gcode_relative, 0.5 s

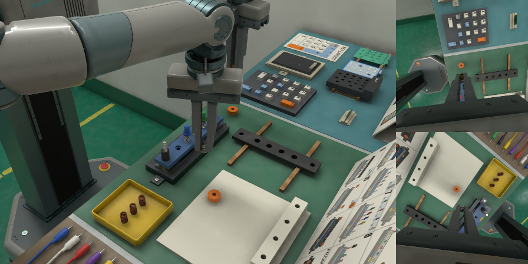R 587 -69 110, 0 0 -100, -91 -41 0, 12. L 517 173 149, 0 0 -100, 100 -5 0, 10. Base. Camera 904 -568 622, -43 65 -63, 83 56 0

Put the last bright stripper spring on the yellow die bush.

T1 G91 G1 X-56.1 Y12.7 Z1.1 A-0.4 B0.0 C-19.0 S0.0
T2 G91 G1 X0.0 Y0.0 Z0.0 A0.0 B0.0 C0.0 S0.4
